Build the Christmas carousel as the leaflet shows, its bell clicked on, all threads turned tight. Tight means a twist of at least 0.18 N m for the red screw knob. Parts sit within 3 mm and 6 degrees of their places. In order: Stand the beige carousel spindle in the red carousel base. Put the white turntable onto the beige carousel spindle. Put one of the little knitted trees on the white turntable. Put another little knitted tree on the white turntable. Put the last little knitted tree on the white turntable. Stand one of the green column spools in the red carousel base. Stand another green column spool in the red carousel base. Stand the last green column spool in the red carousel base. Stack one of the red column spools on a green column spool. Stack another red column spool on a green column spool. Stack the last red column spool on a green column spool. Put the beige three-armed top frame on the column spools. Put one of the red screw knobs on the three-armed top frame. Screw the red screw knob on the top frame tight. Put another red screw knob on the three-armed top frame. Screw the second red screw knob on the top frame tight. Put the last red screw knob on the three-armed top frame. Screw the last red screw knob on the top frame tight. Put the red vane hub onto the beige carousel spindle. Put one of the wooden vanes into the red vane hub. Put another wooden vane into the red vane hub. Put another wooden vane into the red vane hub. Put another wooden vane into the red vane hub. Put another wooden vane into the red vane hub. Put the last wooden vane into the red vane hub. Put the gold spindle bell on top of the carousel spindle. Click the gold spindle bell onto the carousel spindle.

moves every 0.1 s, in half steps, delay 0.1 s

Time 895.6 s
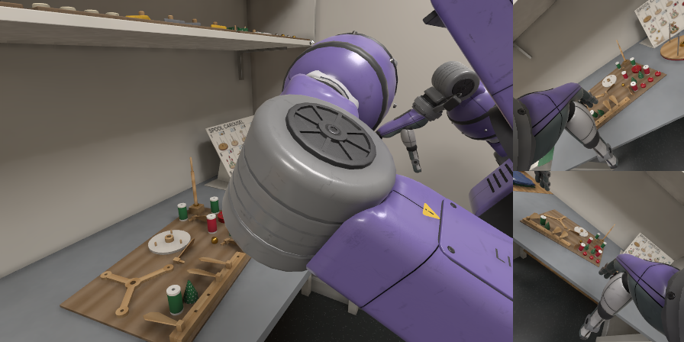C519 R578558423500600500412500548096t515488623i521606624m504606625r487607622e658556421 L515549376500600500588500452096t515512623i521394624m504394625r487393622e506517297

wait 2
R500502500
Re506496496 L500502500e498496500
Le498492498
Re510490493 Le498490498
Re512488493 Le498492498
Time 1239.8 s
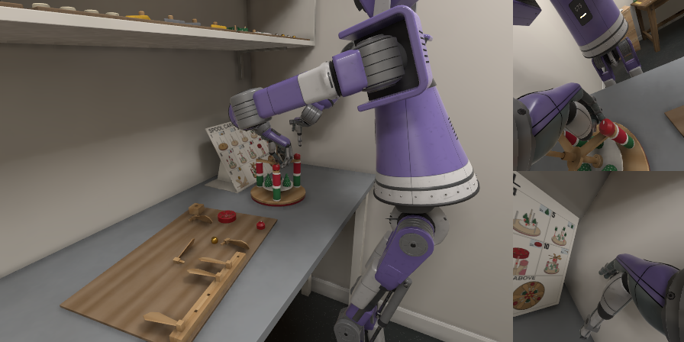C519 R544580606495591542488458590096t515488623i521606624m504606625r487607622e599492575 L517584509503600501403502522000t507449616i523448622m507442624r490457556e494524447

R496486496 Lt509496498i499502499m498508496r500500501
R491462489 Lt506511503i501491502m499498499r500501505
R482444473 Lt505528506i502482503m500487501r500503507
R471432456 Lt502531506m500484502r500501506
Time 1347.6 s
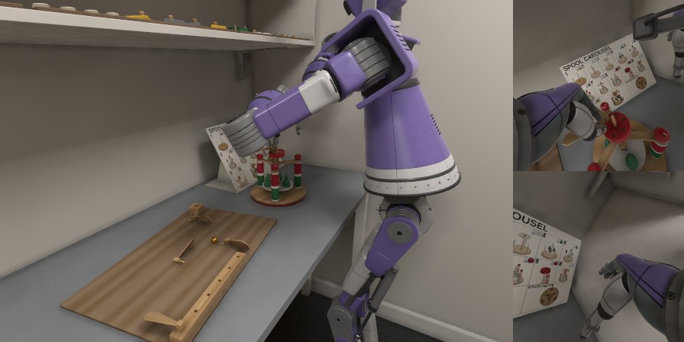C519 R539560581495591542488458590096t515488623i521606624m504606625r487607622e581482584 L510568525515596522573504432001t515464624i516442626m507455563r490456555e491536428

hold
hold
L498500502498492496500
L498500504497484492500e499498516
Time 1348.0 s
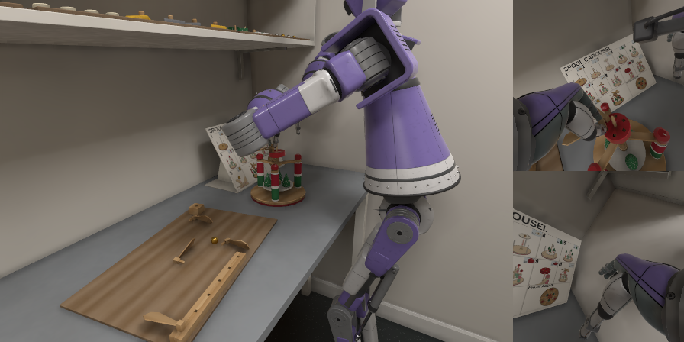C519 R539560581494591542488458590096t515488623i521606624m504606625r487607622e581482584 L510568525516596522575503434001t515465624i516442626m507455563r490456555e491536429

L498502504
L498504502500496498500
L500508500
L500508500
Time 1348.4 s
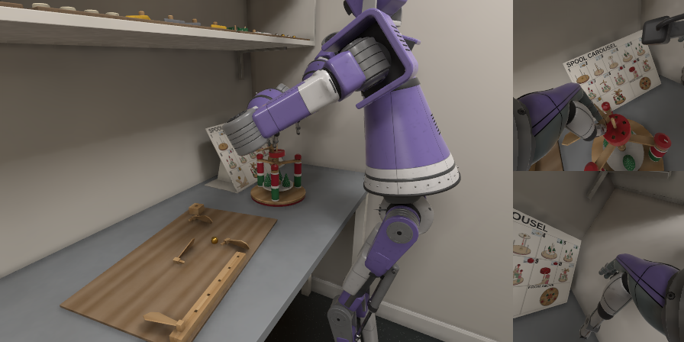C519 R539560581495591542488458590096t515488623i521606624m504606625r487607622e581482584 L510568525517596522578500438001t515465624i516442626m507455563r490456555e491536430

L500506500
hold
hold
hold
L500506498
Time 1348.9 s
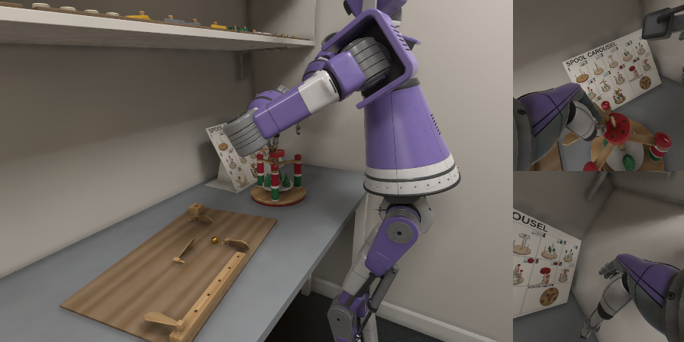C519 R539560581495591542488458590096t515488623i521606624m504606625r487607622e581482584 L510569525517596522578500438001t515465624i516442626m507455563r490456555e491536430

L500510498498500500500
L500514498498498500500
L502514500
L502510500500498500500
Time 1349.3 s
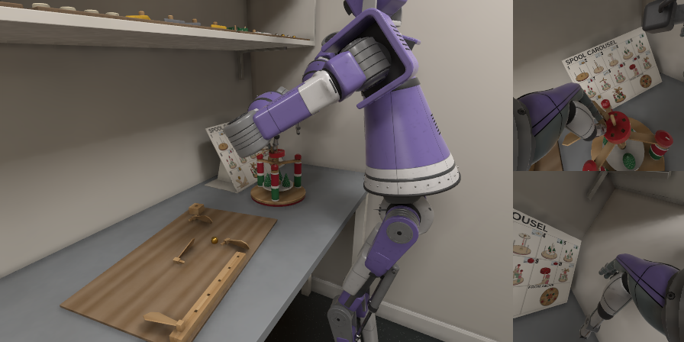C519 R539560581495591542488458590096t515488623i521606624m504606625r487607622e581482584 L510572525517596521579500438001t515465624i516442626m507455563r490456555e492538430

L500502500
hold
hold
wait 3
L498502502
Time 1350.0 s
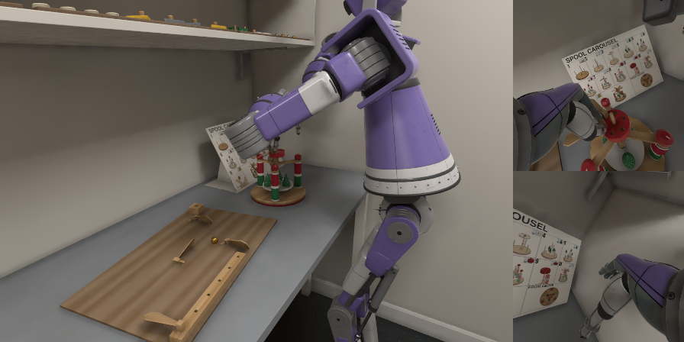C519 R539560581495591542488458590096t515488623i521606624m504606625r487607622e581482584 L510572525517596521579500439001t515465624i516442626m507455563r490456555e492538430

hold
L500502500
hold
R500498500 Lt501492498i501509497
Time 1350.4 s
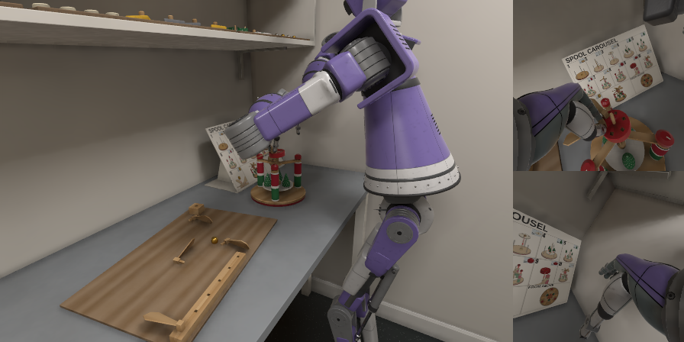C519 R539560581495591542488458590096t515488623i521606624m504606625r487607622e581482584 L510572525517596522579500439001t515465624i516443626m507455563r490456555e492538430

R500486500 Lt500497499i500503499
R500472500 Lt500501500i500499500
R500466500 Lt500501500i500499500
R500468500 Lt500502500i500498500
